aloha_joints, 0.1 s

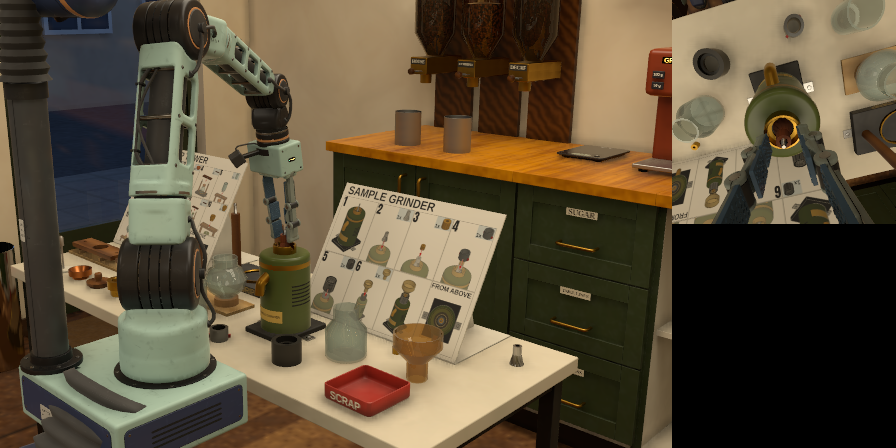R joints -46 17 -21 100 3 57 24, 472 220 218, 14 0 -99, -1 100 0, 34. Torso joints 245. Base. Camera -605 -959 656, 70 67 -26, 69 -72 0
[-0.797, 0.289, -0.361, 1.750, 0.049, 0.997, 0.428, 0.25, 0.245, 0.000, 0.000, 0.000]

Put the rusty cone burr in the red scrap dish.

[-0.797, 0.288, -0.360, 1.750, 0.049, 0.997, 0.428, 0.06, 0.245, 0.000, 0.000, 0.000]
